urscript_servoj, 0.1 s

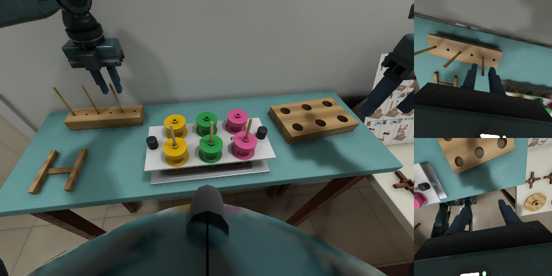R joints 111 73 -88 115 106 -108 38, 367 -334 197, 0 0 -100, 12 -99 0, 68. L joints 107 43 -105 82 103 -89 43, 531 261 123, 0 1 -100, 10 -100 -1, 26. Torso joints 354. Base. Head 0 50. Camera 106 0 417, 64 0 -77, 0 -100 0
servoj([1.9444, 1.2747, -1.5358, 2.0074, 1.8485, -1.8776, 0.6566]) # right
rq_move(98) # right
servoj([1.8712, 0.7513, -1.8379, 1.4354, 1.7891, -1.5471, 0.7513]) # left
rq_move(194) # left
set_torso([0.354])
set_base([0.000, 0.000, 0.0000])
set_head([0.0016, 0.8726])

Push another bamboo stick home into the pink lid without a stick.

servoj([1.8689, 0.7555, -1.8345, 1.4349, 1.7931, -1.5442, 0.7474]) # left
rq_move(254) # left
set_base([0.000, 0.000, 0.0001])
